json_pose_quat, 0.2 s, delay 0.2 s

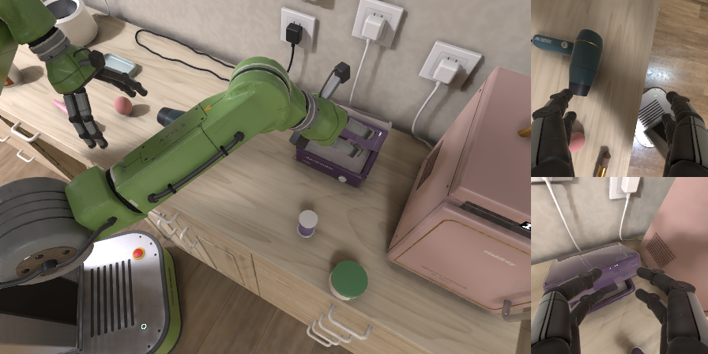R 769 -2 170, 70 14 -70, 35 -92 16, 48, tips 18 -32 147, 18 32 146, -18 31 147, -18 -31 147. L 339 180 143, 29 -25 -92, -56 -82 5, 126, tips 18 74 147, 18 -74 147, -18 -74 147, -18 74 147. Camera 533 -324 653, 11 48 -87, 97 -26 -2
{"right": {"position": [0.769, -0.002, 0.170], "rotation": [0.005, 0.901, 0.198, 0.386], "gripper": 0.048, "thumb": [0.018, -0.032, 0.147], "index": [0.018, 0.032, 0.146], "middle": [-0.018, 0.031, 0.147], "ring": [-0.018, -0.031, 0.147]}, "left": {"position": [0.339, 0.180, 0.143], "rotation": [0.080, 0.938, -0.286, 0.178], "gripper": 0.126, "thumb": [0.018, 0.074, 0.147], "index": [0.018, -0.074, 0.147], "middle": [-0.018, -0.074, 0.147], "ring": [-0.018, 0.074, 0.147]}}

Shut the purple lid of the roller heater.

{"right": {"position": [0.742, -0.026, 0.128], "rotation": [0.008, 0.905, 0.200, 0.374], "gripper": 0.047, "thumb": [0.018, -0.031, 0.147], "index": [0.018, 0.033, 0.146], "middle": [-0.018, 0.032, 0.147], "ring": [-0.018, -0.032, 0.147]}, "left": {"rotation": [0.079, 0.938, -0.286, 0.178]}}
